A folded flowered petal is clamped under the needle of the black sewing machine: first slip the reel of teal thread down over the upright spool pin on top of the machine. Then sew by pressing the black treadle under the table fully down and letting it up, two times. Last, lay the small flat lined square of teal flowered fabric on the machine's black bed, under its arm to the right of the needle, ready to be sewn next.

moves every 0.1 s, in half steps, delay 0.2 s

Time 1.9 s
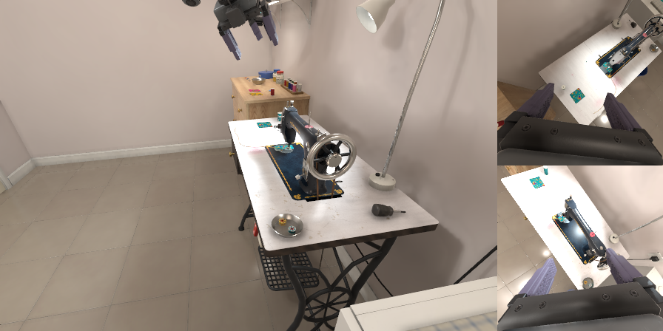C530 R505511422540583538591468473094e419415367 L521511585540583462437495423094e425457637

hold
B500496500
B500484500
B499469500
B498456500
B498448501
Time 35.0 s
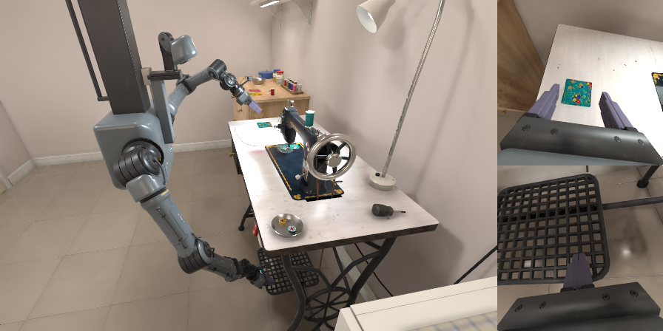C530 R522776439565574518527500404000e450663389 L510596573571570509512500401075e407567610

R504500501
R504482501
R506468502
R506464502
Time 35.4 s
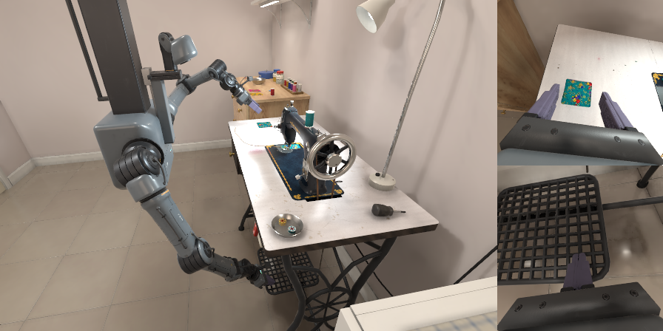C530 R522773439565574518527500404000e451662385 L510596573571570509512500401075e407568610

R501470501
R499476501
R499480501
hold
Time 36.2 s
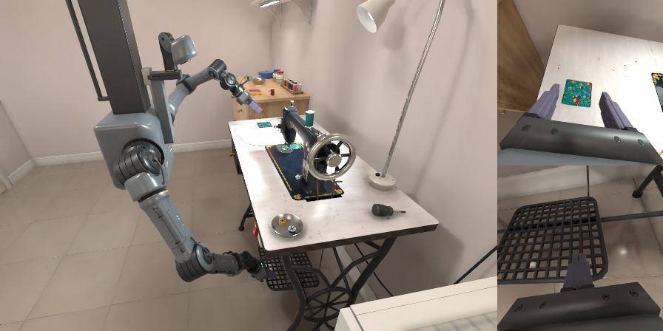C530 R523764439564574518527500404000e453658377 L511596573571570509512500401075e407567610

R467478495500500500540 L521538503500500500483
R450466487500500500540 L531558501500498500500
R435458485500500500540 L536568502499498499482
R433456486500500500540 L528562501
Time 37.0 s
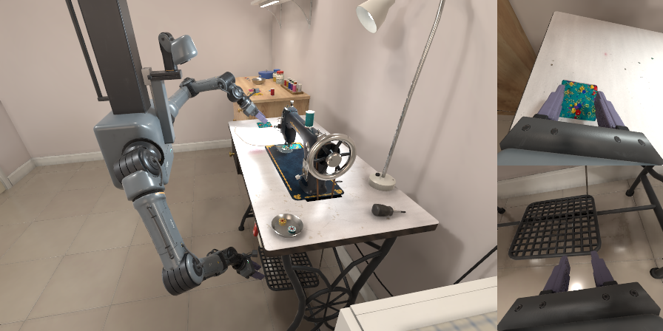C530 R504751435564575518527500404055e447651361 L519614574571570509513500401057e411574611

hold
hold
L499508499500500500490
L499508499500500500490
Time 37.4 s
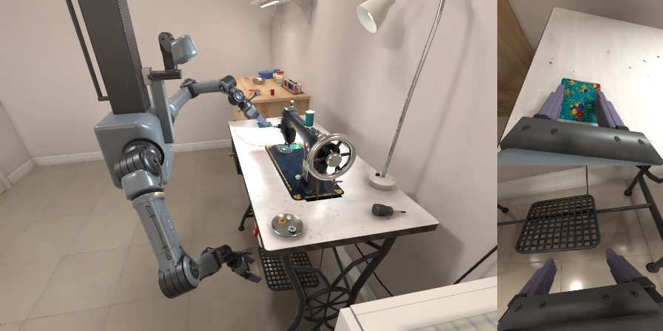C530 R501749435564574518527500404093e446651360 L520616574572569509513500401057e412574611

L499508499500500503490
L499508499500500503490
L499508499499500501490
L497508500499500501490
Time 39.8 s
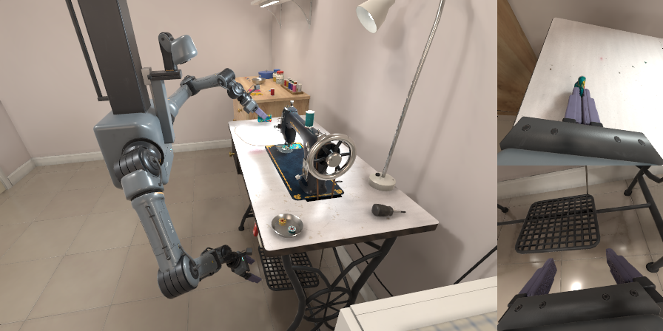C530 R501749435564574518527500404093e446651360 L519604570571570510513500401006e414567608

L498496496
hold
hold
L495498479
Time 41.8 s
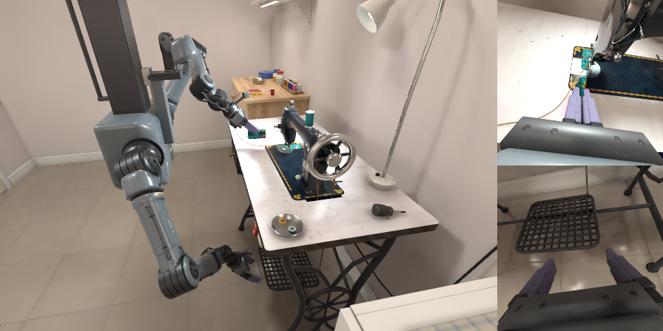C530 R501749435564574518527500404093e446651360 L508598490572569509512500401006e439521544

L524506395500502497500e521512404
L537512407500502497500e523520411
L553516422e525528423
L569520446e532536446
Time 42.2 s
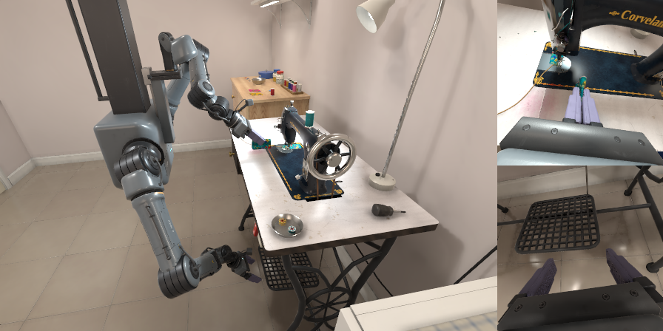C530 R501749435564574518527500404093e446651360 L513600466573567508511500401006e444524522

L577526467499502499500e541546466
L577530483
L569534489
L544536496
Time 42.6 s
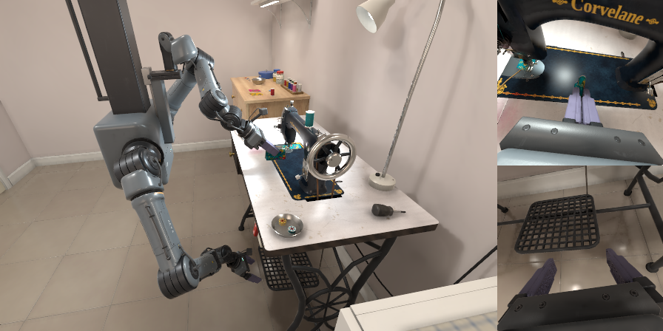C530 R501749435564574518527500404093e446651360 L528605455574567508510500401006e452533513

L517536499
L506532502
L500528503
L500516503
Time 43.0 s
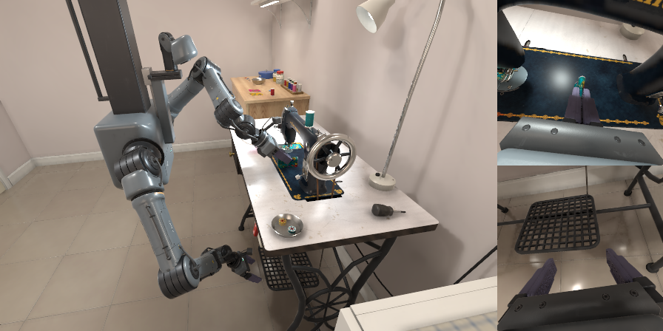C530 R501749435564574518527500404093e446651360 L536613454574567507510500400006e456538510

hold
hold
hold
L499506501501500501540
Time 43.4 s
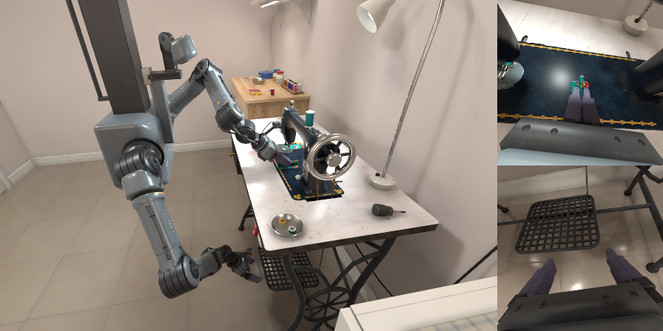C530 R501749435564574518527500404093e446651360 L536615454574566507510500400006e457539510

L499506501501500501540
L499506501500500500540
L499506501499500501540
L499506501500500503540
L499506501501500501540
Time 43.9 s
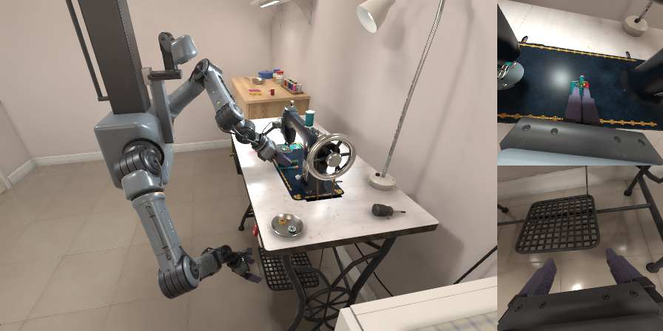C530 R501749435564574518527500404093e446651360 L536615454575566507510500400014e457539510

L499506501501500501526
hold
hold
hold
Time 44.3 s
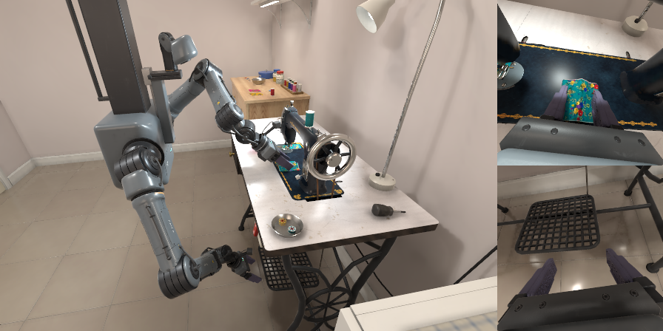C530 R501749435564574518527500404093e446651360 L536615454575566508510500401049e456539510

L497504500
L496488499
L490470499499500501509
L470456498500500500500
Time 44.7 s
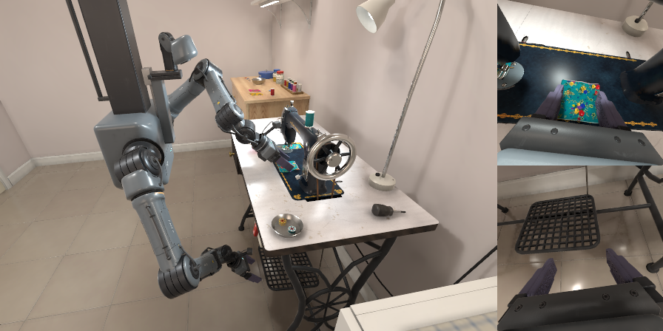C530 R501749435564574518527500404093e446651360 L536615454574566508510500400061e456538510

L449450492500500500511
L433450488e463460502
L428456487e465462501
L453474493e489486503
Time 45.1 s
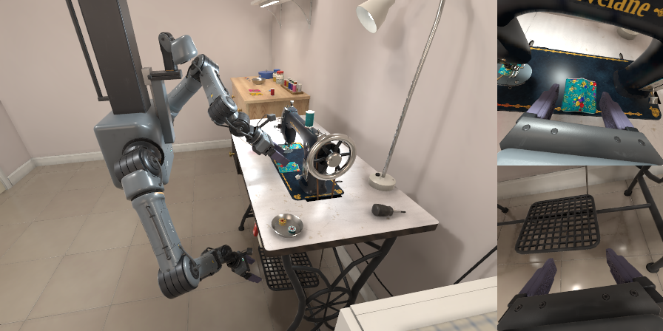C530 R501749435564574518527500404093e446651360 L527605453574567507510499400081e450531512

L484492497e513512509
L500498500501500501509e523524510
L483486498e500498503
L453472493e461464492
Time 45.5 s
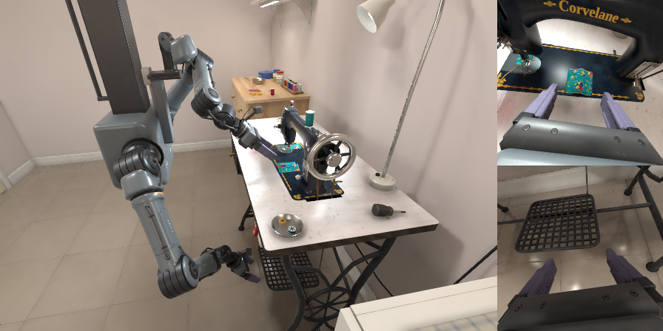C530 R501749435564575518527500404093e446651360 L519600451574567507510500400088e451532513

L454476491e466470494
L477492496500500500500e499500501
Le523518507
L500496500500500500504
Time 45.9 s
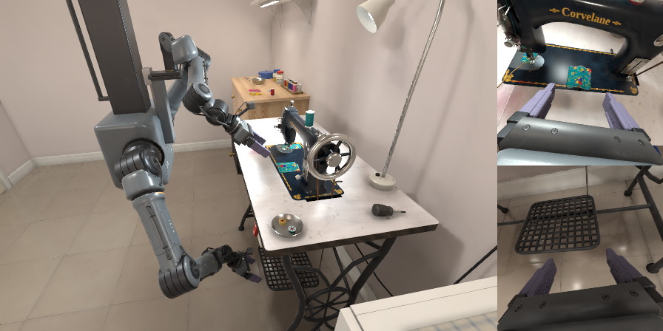C530 R501749435564575518527500404093e446651360 L511596450574567507510500400090e447527513

L489490498
L480490496e497498500
L486494498e503502500
hold
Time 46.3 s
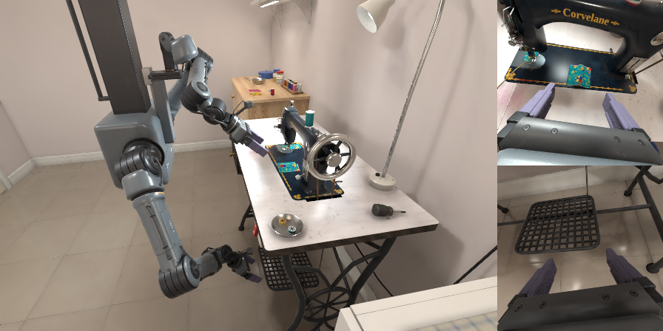C530 R502748435564574518527500404093e446651360 L510594450574567507510500400094e448529513

hold
hold
hold
hold
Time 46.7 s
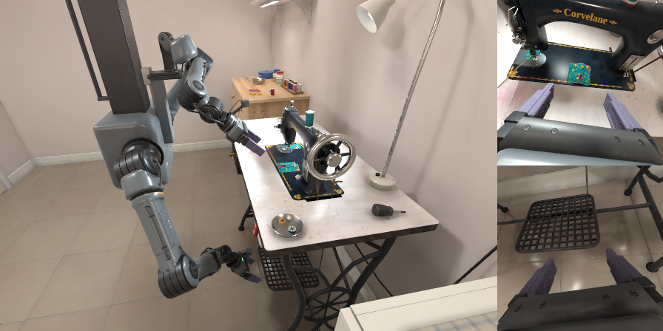C530 R501749435564574518527500404093e446651360 L509594449574567507510500400094e448529513

hold
hold
hold
hold
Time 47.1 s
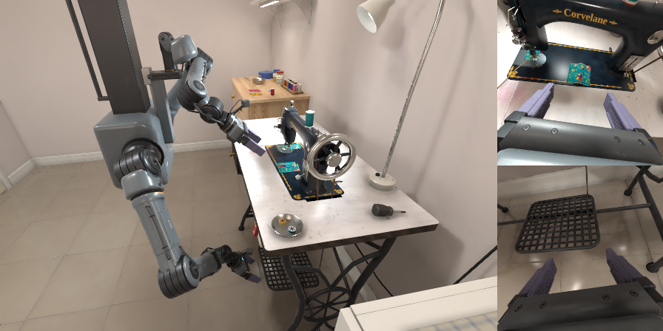C530 R501749435564575518527500404093e446651360 L508594449574567507510500400094e448529513

hold
hold
hold
hold
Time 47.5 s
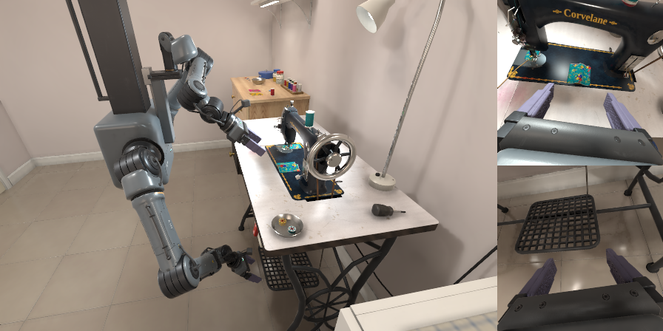C530 R501749435564574518527500404093e446651360 L509594449574567507510500400094e448529513

hold
hold
hold
hold
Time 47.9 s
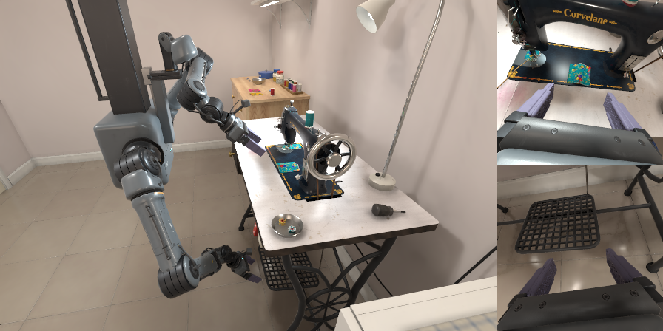C530 R501749435564574518527500404093e446651360 L509594449574567507510500400094e448529513

hold
hold
hold
hold
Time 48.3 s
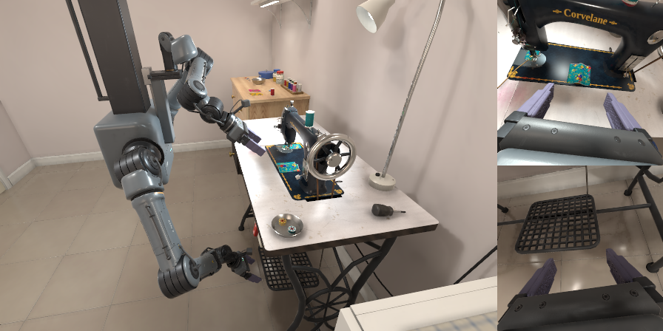C530 R501749435564574518527500404093e446651360 L509594449574567507510500400094e448529513

done
